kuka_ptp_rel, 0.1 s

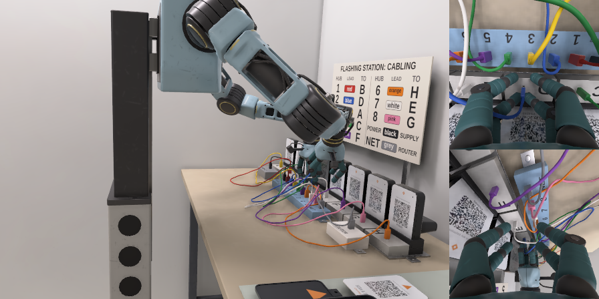R joints 43 24 -67 88 59 -61 -112, 476 22 129, 13 48 -87, -96 26 0, 39, tips 19 -28 131, 19 27 131, -19 27 131, -19 -27 131. L joints 38 27 -50 71 46 -83 -59, 507 201 62, -1 -3 -100, -1 100 -3, 17, tips 19 17 131, 19 -17 131, -19 -11 130, -19 7 130. Torso joints 841. Base. Camera -68 -1040 407, 20 96 -18, 98 -20 3

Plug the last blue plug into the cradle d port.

R: PTP_REL {A1 0.03, A2 -0.05, A3 0.01, A4 -0.12, A5 0.06, A6 0.00, A7 -0.07}
R: GRIP(38.9)
L: PTP_REL {A1 0.10, A2 -0.25, A3 -0.05, A4 -0.65, A5 -0.04, A6 0.28, A7 -0.26}
L: GRIP(16.8)
